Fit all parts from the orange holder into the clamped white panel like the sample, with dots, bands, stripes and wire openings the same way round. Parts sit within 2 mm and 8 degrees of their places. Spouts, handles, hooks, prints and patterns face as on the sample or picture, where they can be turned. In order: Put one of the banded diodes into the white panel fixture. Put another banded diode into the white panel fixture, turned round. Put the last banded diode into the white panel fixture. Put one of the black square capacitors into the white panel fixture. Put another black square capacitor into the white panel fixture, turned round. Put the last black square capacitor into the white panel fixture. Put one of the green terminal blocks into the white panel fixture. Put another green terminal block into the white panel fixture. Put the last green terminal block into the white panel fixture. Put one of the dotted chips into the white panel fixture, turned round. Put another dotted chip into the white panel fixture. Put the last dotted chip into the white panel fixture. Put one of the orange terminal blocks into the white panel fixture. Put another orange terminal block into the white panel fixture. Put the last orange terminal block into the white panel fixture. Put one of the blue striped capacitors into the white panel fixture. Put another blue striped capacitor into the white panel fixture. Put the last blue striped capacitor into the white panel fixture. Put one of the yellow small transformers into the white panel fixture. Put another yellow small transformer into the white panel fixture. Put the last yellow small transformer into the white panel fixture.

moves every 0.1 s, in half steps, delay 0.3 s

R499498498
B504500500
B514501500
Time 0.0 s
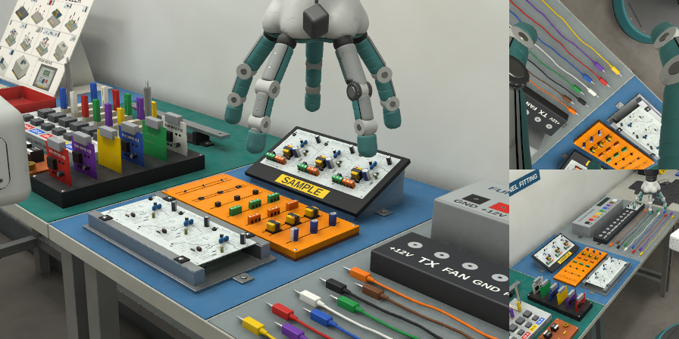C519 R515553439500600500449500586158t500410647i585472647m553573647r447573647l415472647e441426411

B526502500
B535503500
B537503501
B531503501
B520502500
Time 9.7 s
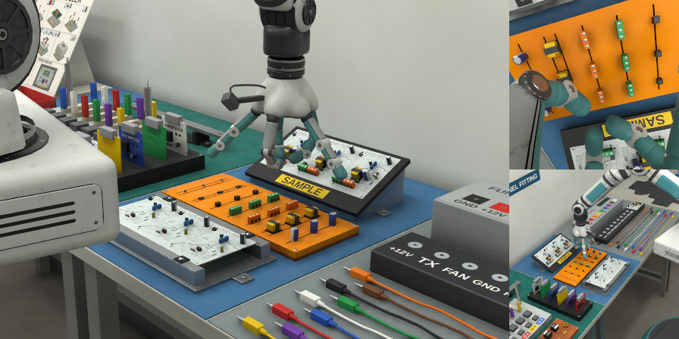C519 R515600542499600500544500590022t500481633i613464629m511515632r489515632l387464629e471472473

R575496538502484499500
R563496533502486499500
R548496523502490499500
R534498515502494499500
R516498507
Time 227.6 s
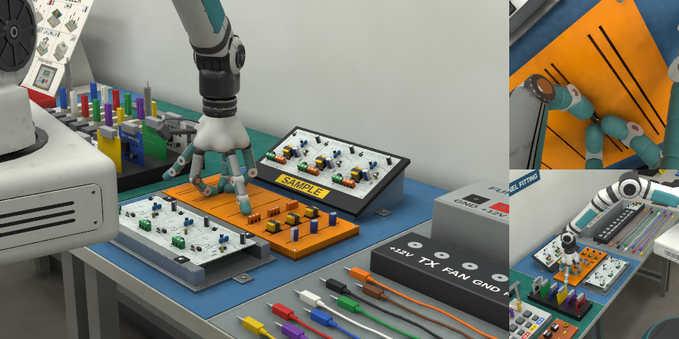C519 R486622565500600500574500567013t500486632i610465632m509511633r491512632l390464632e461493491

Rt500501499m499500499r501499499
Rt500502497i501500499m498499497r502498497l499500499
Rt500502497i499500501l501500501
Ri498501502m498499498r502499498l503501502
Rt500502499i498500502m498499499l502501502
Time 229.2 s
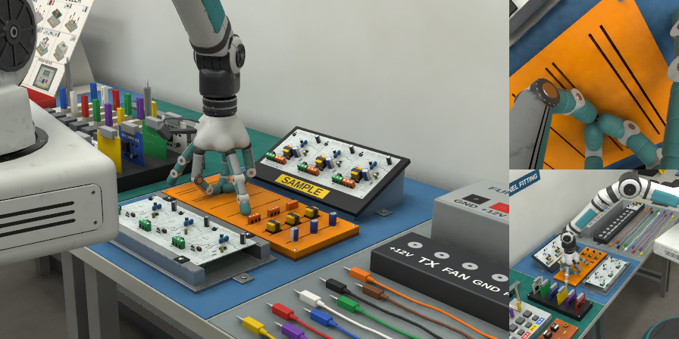C519 R486622564500600500574500567005t500490632i601467639m507508632r493509632l394466635e461493491

Rm499499499r501499499l499500499
hold
Ri501500499
hold
Rl499499499
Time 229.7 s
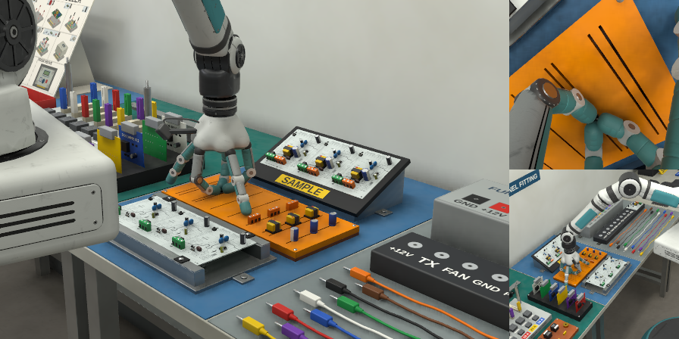C519 R486622565500600500574500567006t500490632i603466637m507508632r493509632l391465633e461493491

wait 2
R499500498500512500500i508497493l495498495
R501500497500524500500l497499497
R500500496500536500500
R498500497500546500500
R499500498500550500500
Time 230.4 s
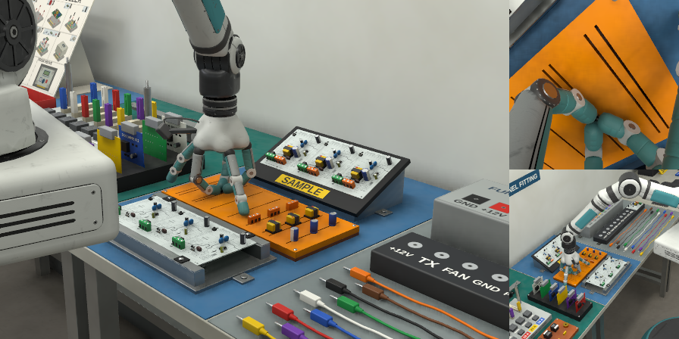C519 R486622565500600500578500562006t500490632i606466634m508508632r493509632l390464632e461493491

R499500498500546500500
R499500498502528499500
hold
R499496498500498500500
R500494496500492500500
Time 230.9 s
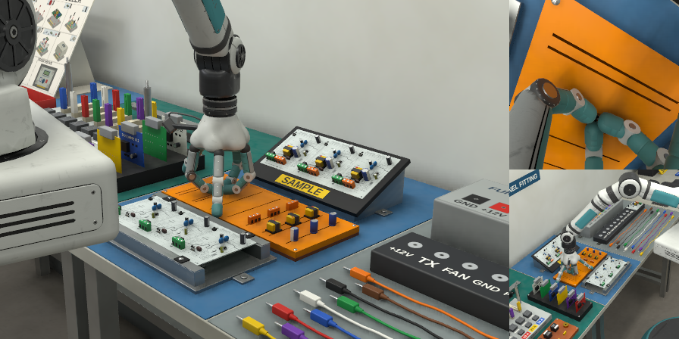C519 R486622565500600500596500527006t500490632i611464630m508508632r493509632l391464633e461493491

R501494497500486500500
R499492498500482500500
R499492498500488500500
R498490497
R494486494500498500500
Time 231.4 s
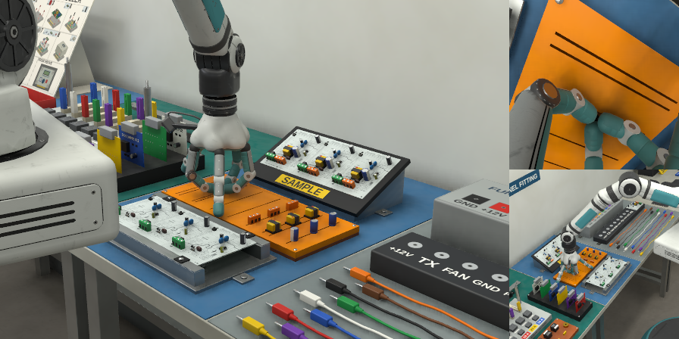C519 R486622564500600500594500533006t500490632i611464630m508508632r493509632l391464633e461492491

R490480490
R482474485500498500500
R475470480500496500500
R462466471500496500500
R452470461500494500500
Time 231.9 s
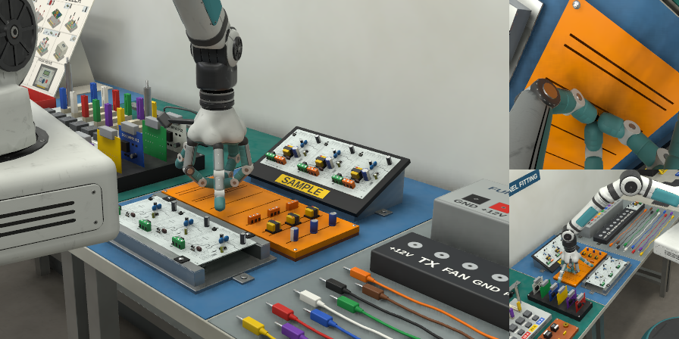C519 R484618563500600500593500538006t500490632i611464630m508508632r493509632l391464633e460490490

R441482453500492500500
R436492449500492500500
R439496454500492500500
R450498462501494502500
R462498469501496502500
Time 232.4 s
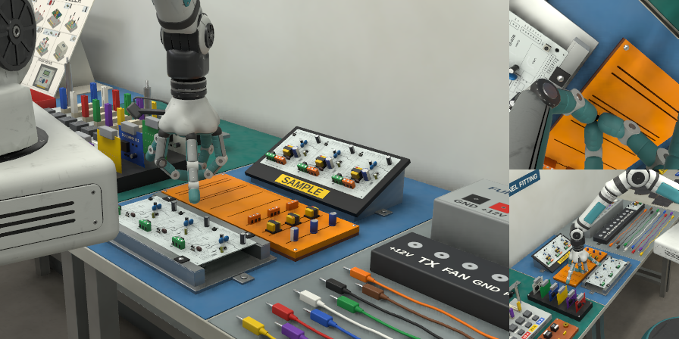C519 R472612554500600500590500543006t500490632i611464630m508508632r493509632l391464633e454477485

R473498476
R486498487498498501500
hold
hold
R506498483502502499500
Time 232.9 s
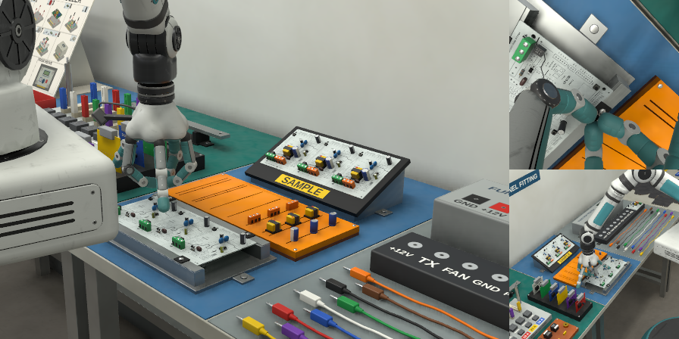C519 R461612546500600501588500547006t500490632i611464630m508508632r493509632l391464633e448471481

R512498468
R519496452501504497500
R525498439501504497500
R533498426502506496500
R538498418502506496500
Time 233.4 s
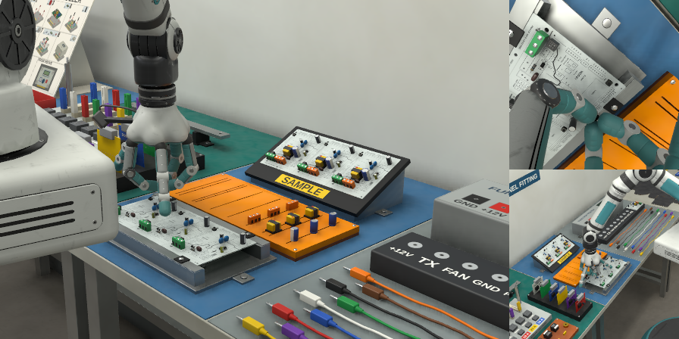C519 R462612541500600501589499546006t500490632i611464630m508508632r493509632l391464633e448469480

R534502423501506497500
R528508433501506497500
R521512449501504497500
R516512463501502497500
R509510476
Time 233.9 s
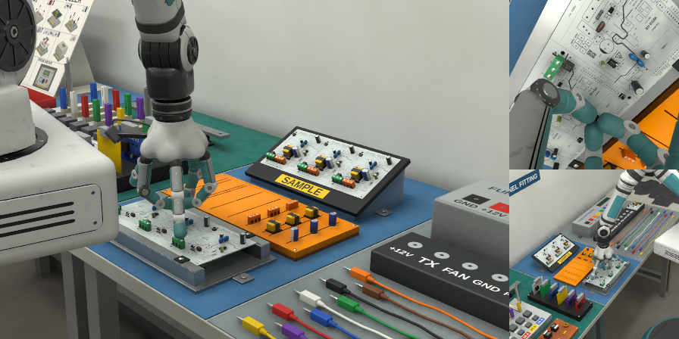C519 R472613520503600502591496541006t500490632i611464630m508508632r493509632l391464633e454461471

R504508486
R501508495
R501508497
hold
hold
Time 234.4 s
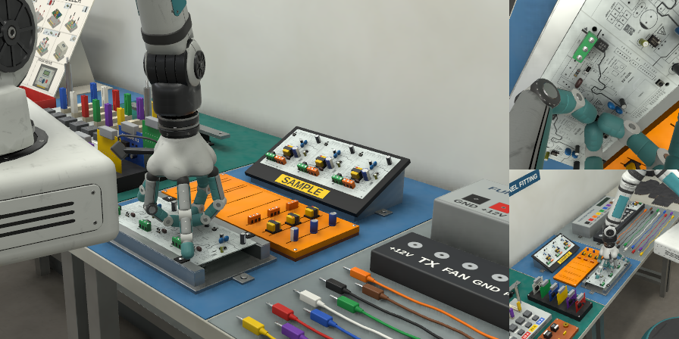C519 R475616514504600503592495540006t500490632i611464630m508508632r493509632l391464633e456462471

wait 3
R500498500
R501498502
R499498498
R499500494
R499500494
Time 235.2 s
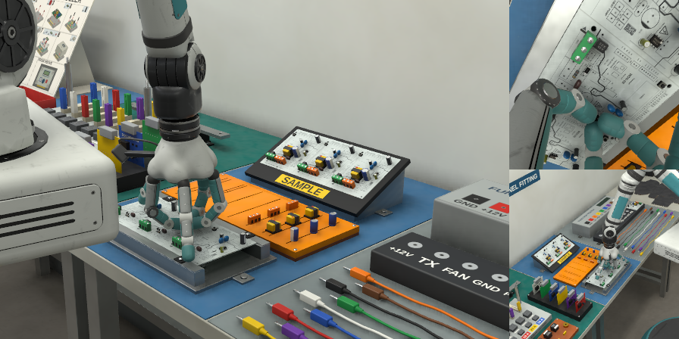C519 R475617515505600502592495540006t500490632i611464630m508508632r493509632l391464633e456463471

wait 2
R500498500
R501498502
R499498498
R499498494
hold
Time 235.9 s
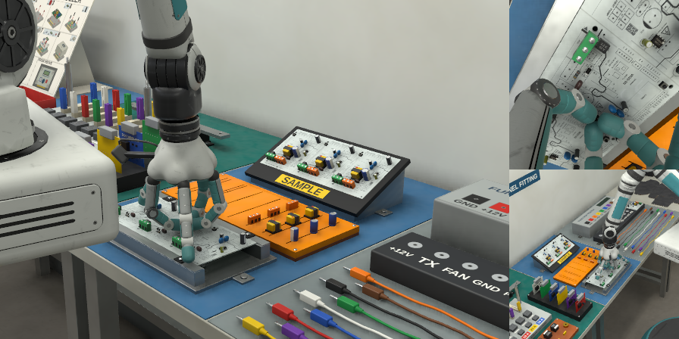C519 R475617515505600502592495540006t500490632i611464630m508508632r493509632l391464633e456463472

hold
hold
R499502498
R499506498
hold
hold
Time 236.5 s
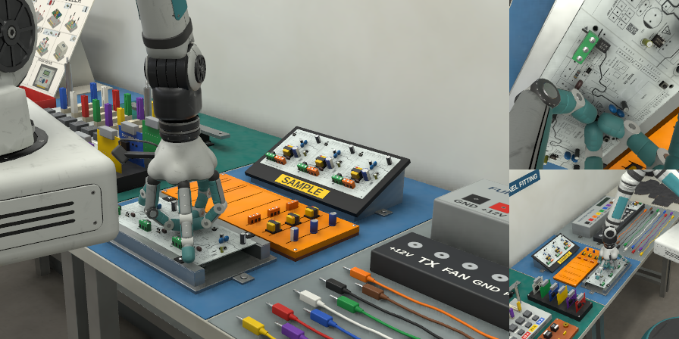C519 R475617514505600502592495540006t500490632i611464630m508508632r493509632l391464633e456463471

R499496498
R499490498
R498482501
R495478507
R490478519l495499495
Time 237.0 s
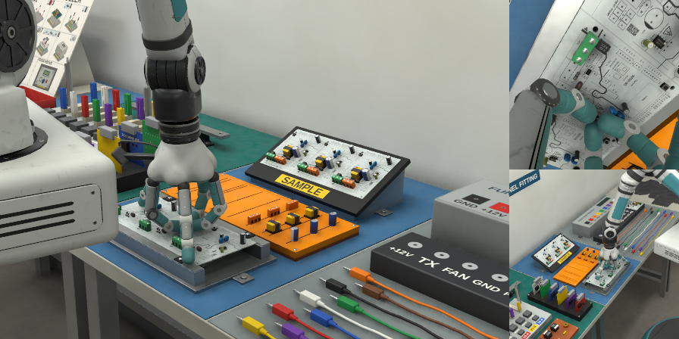C519 R475618514505600502592495540006t500490632i611464630m507508632r493509632l391464633e456463472

R484482532498498501500
R477486548499496503500
R470490561499494503500l495498495
R466494570498494504500
R464496574498494504500l495498495
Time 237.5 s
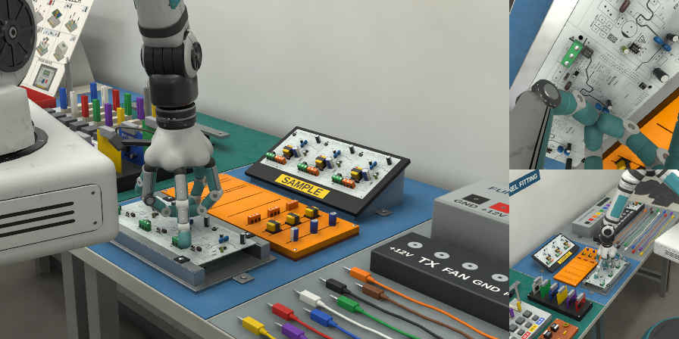C519 R472613520504600502591496541004t500492631i611464630m507508632r493508632l391465632e453462472

R467498567499494503500l495498495
R473498557499496503500l495498495
R478498542l495498495
R485496530501498502500
R492496514
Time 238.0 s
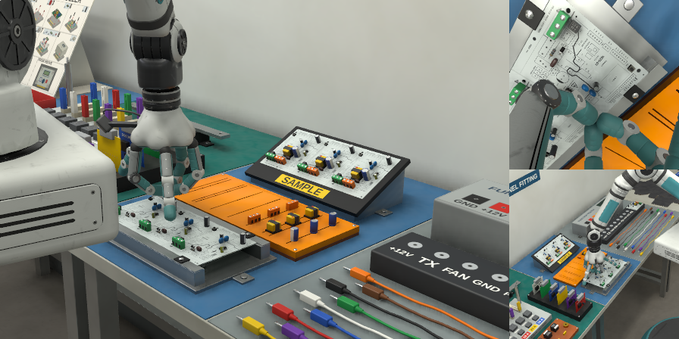C519 R463612540501600500589499546004t500492631i611464630m507508632r493508632l387463629e449469480

R498498501l498500498
hold
hold
R506498483t500496502i500500501m500503501r499502501l504501504
R513498467500504500500t500492502m502505501r497505501
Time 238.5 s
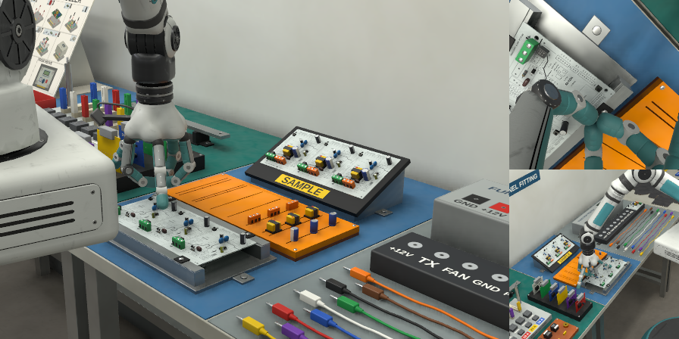C519 R461612545500600500588500547004t500492631i611464630m507508632r493508632l384462626e448471481

R521498451502508499500t500489502i501500500m504508501r495507501l504501504
R527496438502508499500t500492500i501500499m504507500r496506500
R534498423502510499500i501500499l499500499
R538498414500512500500
R534498418499512498500
